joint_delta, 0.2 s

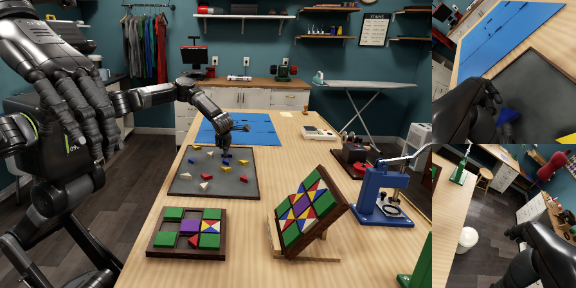R joints 126 45 -76 55 -99 97 -171, 556 -397 417, 0 0 -100, 100 0 0, 96, tips 15 -12 123, 21 106 124, 4 106 125, -13 107 122, -28 104 102. L joints 107 66 -119 101 68 -105 142, 408 489 18, -1 5 -100, 32 -95 -5, 21, tips 16 -21 106, 17 -72 107, 7 -43 74, -10 -41 66, -22 -39 59. Torso joints 270. Camera 854 -631 540, -38 85 -36, 91 41 2

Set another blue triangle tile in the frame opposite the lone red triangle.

R500500500501500500500500 L497501500501498503502495t501496500i501505500m499500500r499500500l501500500
